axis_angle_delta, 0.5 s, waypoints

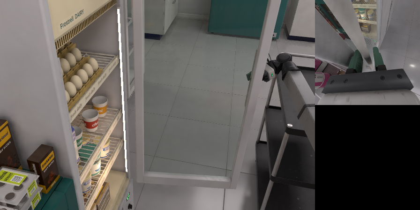R 720 436 1080, -43 80 -41, 88 47 0, 30. Camera -713 586 1821, 81 18 -56, 24 -97 2

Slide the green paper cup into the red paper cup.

position: 0.3 -8.0 -0.1; rotation: 0.00 -0.01 -1.00 2.9
